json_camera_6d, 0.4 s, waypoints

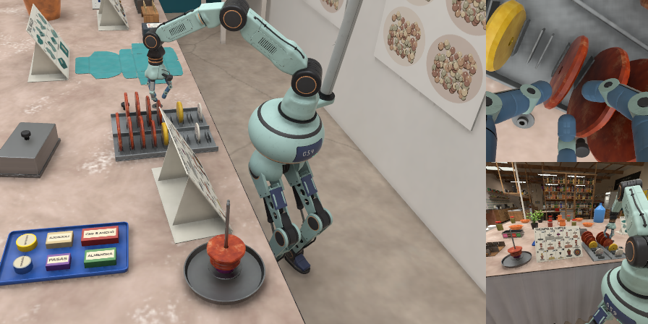R -363 -281 2010, -5 83 56, -96 11 -25, 32, tips 0 -24 146, 21 12 147, -21 12 146. Base. Camera 1060, 6 -82 -56
{"arm": {"position": [-0.363, -0.281, 2.010], "rotation": [0.270, 0.553, -0.788, -0.962, 0.113, -0.250], "gripper": 0.032, "thumb": [0.000, -0.024, 0.146], "index": [0.021, 0.012, 0.147], "middle": [-0.021, 0.012, 0.146]}, "base": [0.000, 0.000, 0.000]}

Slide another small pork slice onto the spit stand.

{"arm": {"position": [-0.369, -0.247, 2.036], "rotation": [0.268, 0.564, -0.781, -0.961, 0.103, -0.255], "gripper": 0.033, "thumb": [0.000, -0.025, 0.146], "index": [0.021, 0.012, 0.146], "middle": [-0.021, 0.012, 0.147]}, "base": [0.000, 0.000, 0.000]}
